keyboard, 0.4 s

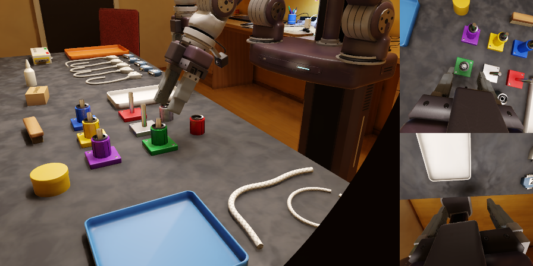R -44 224 1088, 0 100 0, -57 0 82, 94. L -66 232 670, -44 86 -25, -50 -1 86, 56. Camera 328, 0 41 91, 100 0 0

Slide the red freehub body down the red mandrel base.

L> d53 f4 w51 e2
